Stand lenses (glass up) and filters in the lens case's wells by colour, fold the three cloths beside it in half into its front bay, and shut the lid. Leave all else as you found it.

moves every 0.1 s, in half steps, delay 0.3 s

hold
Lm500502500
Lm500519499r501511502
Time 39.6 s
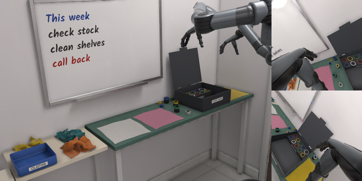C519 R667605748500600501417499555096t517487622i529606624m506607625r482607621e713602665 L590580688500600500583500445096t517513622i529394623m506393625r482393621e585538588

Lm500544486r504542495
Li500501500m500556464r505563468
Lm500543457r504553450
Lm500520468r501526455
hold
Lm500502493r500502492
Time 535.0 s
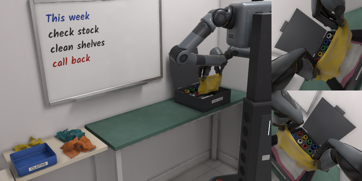C519 R648643735500600499425501566000t516538623i524552625m506550625r487548621e747603683 L612647710474596490532499405000t515461623i524449625m506448626r487452621e562585636

R519526477500500498500 L515528479
R515526479498500498500 L513530480496500500500
R511528484 L509532486
R506532494 L504532494498500498500
R502534498 L502534498498500498500e502504506
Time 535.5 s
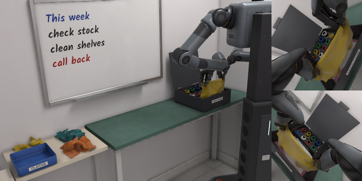C519 R652650729501600498425502566000t516538623i524552625m506550625r487548621e751603677 L616655705474596486532495405000t515461623i524449625m506448626r487452621e566588634

R500532500 L500532500
R500526500 L500528500498502500500
R500520500 L500520500
R500514500 L500514500
R500508500
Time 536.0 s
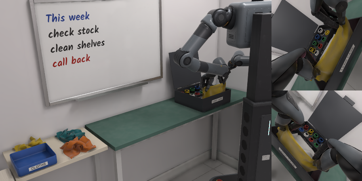C519 R653658729501600498425502566000t516538623i524552625m506550625r487548621e751603675 L616663704475596485532494405000t515461623i524449625m506448626r487452621e567590635

L498502500
hold
hold
L500500500
hold
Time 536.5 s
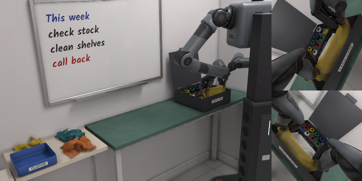C519 R653660729501600498425502566000t516538623i524552625m506550625r487548621e751604675 L616664704475596485531493405000t515461623i524449625m506448626r487452621e567590635

hold
R498504502 L498504502
R498508504 L498508504500498498500
R496510506 L496512506
R494514508502500500500 L496516506500500498500
R490518512 L494518510500500498500
R489518514502500500500 L492518512500498498500
R487516516504500504500 L491516514502498498500
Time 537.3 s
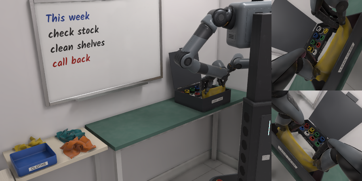C519 R652662730501600499425502566000t516538623i524552625m506550625r487548621e749604675 L615667705476596485532493405000t515461623i524449625m506448626r487452621e568590636

R487514518504500506500 L489514514504500498500
R485512519506500506500 L489510514504500498500
R485512519506500504500 L487510516504498500500
R485512519506500504500 L487510516506498500500
R485512519506500506500 L487510516506498500500
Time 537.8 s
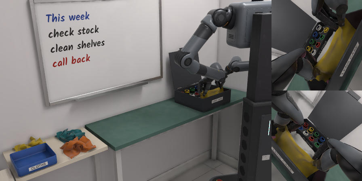C519 R648666735498600502425497566000t516538623i524552625m506550625r487548621e745605677 L613671709478597487533495406000t515461623i524449625m506448626r487452621e568591637

R487514520506500506500 L487512516504500500500
R487516518506500506500 L489512516506500500500
R487516518506502508500 L488512514506500500500
R487516518506502508500 L488512514506500498500e496496510
R487516516506500506500 L488514514506500498500
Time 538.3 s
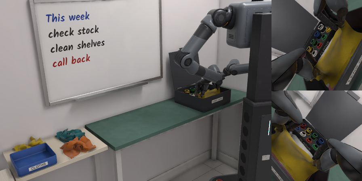C519 R644670740493600507425490566000t516538623i524552625m506550625r487548621e741606677 L609674713477597491534499406000t515461623i524449625m506448626r487452621e568591638

R487516518508500506500 L489516514506500498500
R489520518508502508500 L489516514506500500500
R489520514506502508500 L489514514506500500500
R489520514506500508500 L490516512506498500500
R489522514508500508500 L490516512508498500500
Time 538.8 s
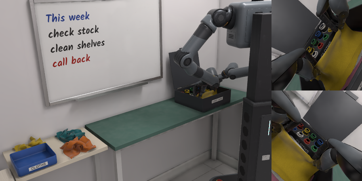C519 R640675746485598513427481566000t516538623i524552625m506550625r487548621e735607676 L606679718478598497534505406000t515461623i524449625m506448626r487452621e568591640

R494524512508500508500 L492518510508498500500
R496524506508500506500 L496518506506498498500
R500522500506500504500 L500518500506500498500
R502518496 L500514498
R504514496502500502500 L500512496
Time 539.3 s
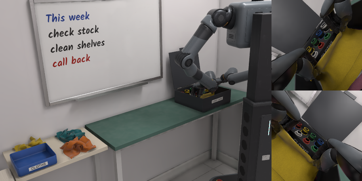C519 R638681749479596519429472565000t516538623i524552625m506550625r487548621e728608672 L604683721478598502535510407000t515461623i524449625m506448626r487452621e570593640

R502510496 L502508498502500498500
R502506498
hold
hold
hold
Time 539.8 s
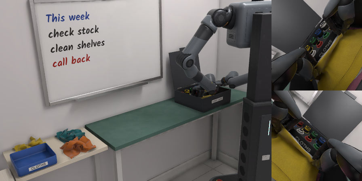C519 R638684748478595520429470564000t516538623i524552625m506550625r487548621e725609669 L604686720479598505535512407000t515461623i524449625m506448626r487452621e571593640

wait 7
Rt506533483i498480490m500488493r500501500 Lt506467483i498522489m500513493r500499500
Rt503519492i499492496m500498497r499508501 Lt504482492i499509495m500503496r499492500
Rt502498499i501509500m500511499r499516501 Lt502503499i501490501m500488500r499487501
Rt501488501i502516500m500516500r498519500 Lt502514501i502483500m500484499r498478502
Rt501485501i502517500m500514499r499514500 Lt502517501i501485499m500486499r499485500
Ri501512500m500511500r499508499 Li501488499r499492499
Rt500495500i500504500 Lt500506501i500495500r500498498
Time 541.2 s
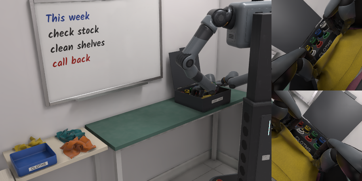C519 R639684748478595520429470564005t517537622i525558625m506558624r486561622e725609669 L604686720479598505535512407006t517462622i524442625m506439625r486440622e571593640

Lt499501500
Ri500499500
Li500501500m500501500
Rm500499500
hold
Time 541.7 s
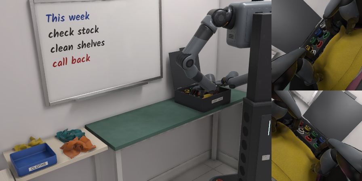C519 R639684748478595520429470564028t517525623i526569625m506569624r485569621e725609669 L604686720479598505535512407029t517476624i526431625m506431624r485431621e571593640

hold
R500494500 L500494500
R500486502498502500500 L498486500
R500478502 L498478502
R500470502 L498470502500500498500
R500462502496500498500e537496527 L498462500502500496500e480482495
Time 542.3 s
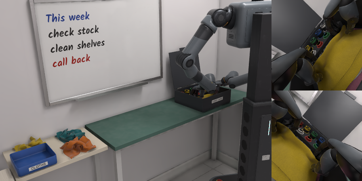C519 R639682748478596520430471565027t517525623i526569625m506568624r485569621e726609669 L604684720479598505535512407028t517475623i525431625m506432624r485431621e570593640

R500456502494500494500e541492537 L498456500502498494500e476478493
R500456500492502492500e535492537 L498452500500496494500e478478491
R498456500492502492500 L496452498500496492500
R500454500492500492500 L494454496500496490500
R500452498490500492500 L492454494500494490500
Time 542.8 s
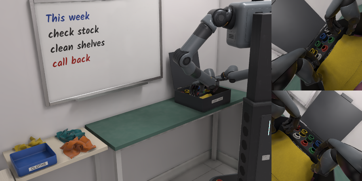C519 R639673748482597516429476566027t517525623i526569625m506568624r485569621e734607676 L604674720483598505537511408028t517475623i525431625m506432624r485431621e565588638

R502454496490500492500 L490454492500494492500
R502456498492500490500 L490454490502494492500
R502462496492500492500 L492460490500496492500
R502466496494500494500 L492466492500496494500e480472493
R502476498496502496500 L494476494500496494500
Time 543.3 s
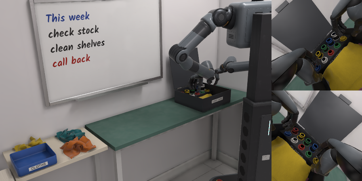C519 R639660747491599508428488568027t517525623i525569625m506568624r485569621e739605683 L602660718492600506543508410028t517475623i525431625m506432624r485431621e560581633

R500484500496502496500 L496482496
R500490500
hold
hold
hold
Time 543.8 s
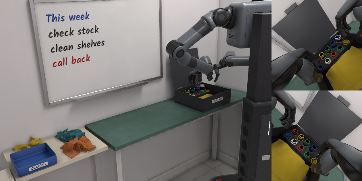C519 R640655747494600505428492569027t517525623i526569625m506568624r485569621e739604686 L601655717496600506545507411028t517475623i525431625m506432624r485431621e556576631

hold
Le509508486
Le519516475
Rt500497500i500503500m500503500r500502500 Lt500502500i500498500m500497500r500498500e521518471
R496492498502500502500t500496500i500504500m500505500r500504500 L494498496t500508500i501492500m500492500r499492500
R490482496504500502500 L490498490502502498500t500513500i501487500m500486500r499487500
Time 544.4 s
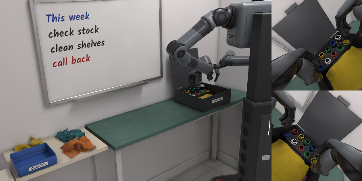C519 R640655747494600505428492569027t517525623i526569625m506568624r485569621e739604686 L601655717496600505544507411028t517475623i525431625m506432624r485431621e558578629

R482470495506502504500 L485496485502506496500t500517500i502483500m500483500r498483500
R476462493506504506500 L479498477502506494500t500518500i502482500m500482500r499483500
R470452491508504508500 L473496473502506492500t500519500i502483500m500482500r499484500
R466442489510504510500 L469496467502508492500t501517500i501486500m500482500r499485500
R464438491512506510500 L467494465502510492500t501515498i501490499m500485500r499488500
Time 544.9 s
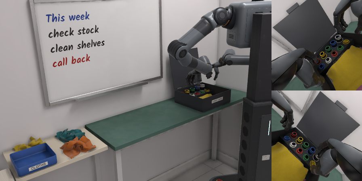C519 R636649746491599508430488570035t517521623i526573625m506573624r485573621e738605684 L598655714499600507542507409063t516492624i527413625m506413625r484413621e557573624

R462438495512506510500 L467496465502510490500i501492498r499492500
R462440503512506510500e474502505 L467496465502508490500t500504499r499494500
R462438509512504510500e479496525 L465496465502508492500
R461440515512504510500e486486546 L467498465504508492500
R463442519512504510500e488480560 L469500465504510492500i500499500
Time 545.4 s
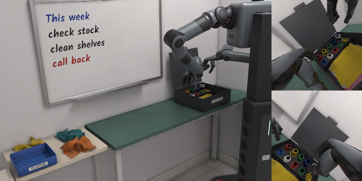C519 R626633745482597519435474571035t517521623i526573625m506573624r485573621e731606683 L589653705507599508535505406096t517513622i529395624m506393625r482395621e552557617

R463444521512504508500e484480555 L469500463504510490500
R463442521510504508500e480478555 L471500463504508490500
R461442521510504510500e482470561 L471502461504508490500
R461444523512504510500e478472553 L469504463506508492500
R461446525512504510500e469480533 L467508459504506494500
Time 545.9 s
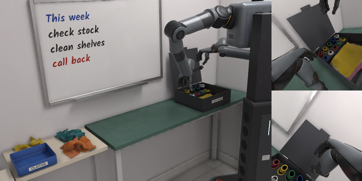C519 R615617750475592530441461570035t517521623i526573625m506573624r485573621e727601696 L582653695517598511527507404096t517513622i529393623m506393625r482393621e554548607

R461448527512502510500 L470508455504506492500
R461452533512504508500 L472506457506506490500
R459458539510504508500 L473506461506506490500e581542471
R454464544510504508500 L473506463506508492500
R454470548510504506500 L473506463506508492500
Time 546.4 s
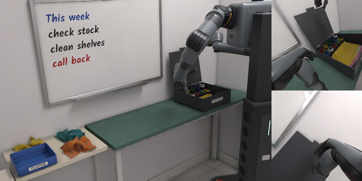C519 R604602758468586540447449568036t517521623i526573625m506573624r485573621e718596706 L574654684525596515521509403096t517513622i529394623m506393625r482393621e582562584

R460480545506502504500 L477506467506506492500
R469490539 L481504471504504494500
R477496529502500502500 L487504480502504496500
R485498521 L491502486502504496500
R493500514 L494500492
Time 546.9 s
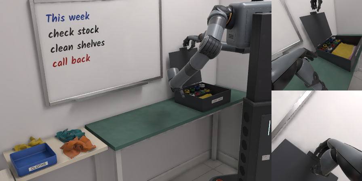C519 R593595770466582546451443566036t517521623i526573625m506573624r485573621e707590710 L567656675532593518516513402096t517513622i529394623m506393625r482393621e592567582

hold
hold
hold
hold
hold
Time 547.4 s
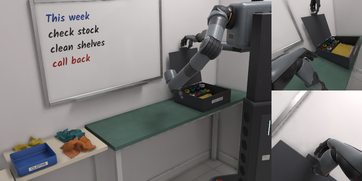C519 R591595773465581547452442565036t517521623i526573625m506573624r485573621e704589711 L566656673534592518514514402096t517513622i529394623m506393625r482393621e592568582

R498502502
R496504504
R494504506502500502500
R496506506
R496508506502500502500
R496508506
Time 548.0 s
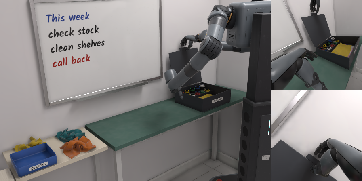C519 R590596774465581547452441565036t517521623i526573625m506573624r485573621e704589711 L566656673534592518514514402096t517513622i529394623m506393625r482393621e592568582

R496508508502500500500
R496508506e500494506
R496510502e502494506
R498510502e502498504
R500510500e502498502
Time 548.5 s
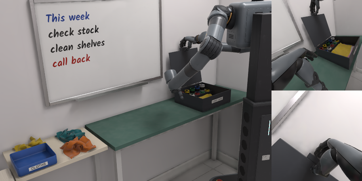C519 R589598776464580548452440564036t517521623i526573625m506573624r485573621e703588711 L566656673534592518514514402096t517513622i529394623m506393625r482393621e592568582

R500512500e504498504
R500512502500500502500e504496506
R500512502e504496506
R500508500e504496506
hold
